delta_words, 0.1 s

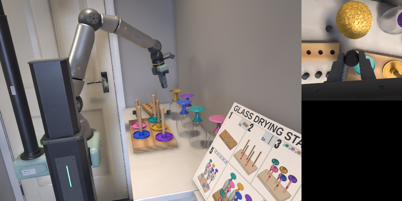R 57 272 1221, 18 98 9, 41 1 -91, 23. Base. Camera 489, -2 28 96, 100 8 0

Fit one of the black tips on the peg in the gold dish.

R left 12 up 13 near 48 tipaway 0 close 23
